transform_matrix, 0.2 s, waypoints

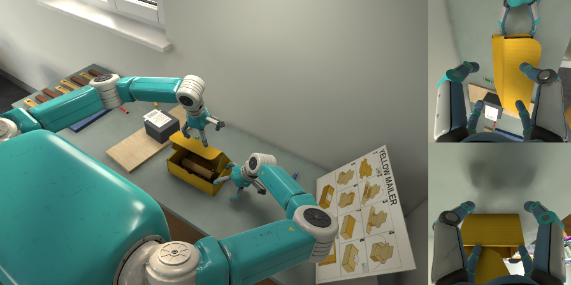R 485 -152 870, 1 49 -87, -71 62 34, 107, tips 0 -60 123, 59 0 123, 0 60 123, -60 0 123. L 493 -19 1059, 28 0 -96, -67 -71 -20, 90, tips 0 51 123, 52 0 123, 0 -52 124, -52 0 123. Base. Camera -54 -404 1699, 59 36 -72, 55 -83 3
right matrix: -0.701 -0.713 0.007 0.485 -0.621 0.616 0.485 -0.152 -0.350 0.336 -0.874 0.870; gripper: 0.107; thumb: 0.000 -0.060 0.123; index: 0.059 0.000 0.123; middle: 0.000 0.060 0.123; ring: -0.060 0.000 0.123
left matrix: 0.685 -0.672 0.280 0.493 -0.701 -0.713 0.005 -0.019 0.196 -0.200 -0.960 1.059; gripper: 0.090; thumb: 0.000 0.051 0.123; index: 0.052 0.000 0.123; middle: 0.000 -0.052 0.124; ring: -0.052 0.000 0.123
base: 0.000 0.000 0.000

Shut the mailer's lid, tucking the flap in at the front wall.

right matrix: -0.702 -0.712 0.006 0.486 -0.629 0.624 0.464 -0.153 -0.334 0.322 -0.886 0.863; gripper: 0.092; index: 0.060 0.000 0.123; middle: 0.000 0.041 0.124; ring: -0.053 0.000 0.124
left matrix: 0.691 -0.671 0.267 0.489 -0.697 -0.717 0.003 -0.020 0.189 -0.188 -0.964 1.036
